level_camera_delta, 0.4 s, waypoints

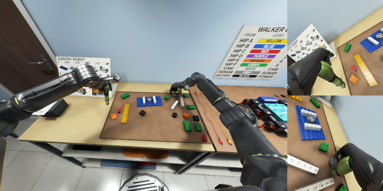R 244 522 562, -1 100 0, -74 -1 68, 18, tips 15 23 124, 15 69 125, 7 44 74, -10 40 66, -21 39 60. L -200 381 408, 0 100 0, 9 0 -100, 71, tips 15 13 123, 15 -103 125, 6 -44 74, -10 -40 66, -21 -39 59. Base. Camera 547, 0 69 73, 100 0 0

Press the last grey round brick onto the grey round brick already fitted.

R500500500499499500483t502523493i503477492m500500497r500500497l501500497 L500500500500500500499t500500501i500498499m500500499r500500500l499500499 B500500500
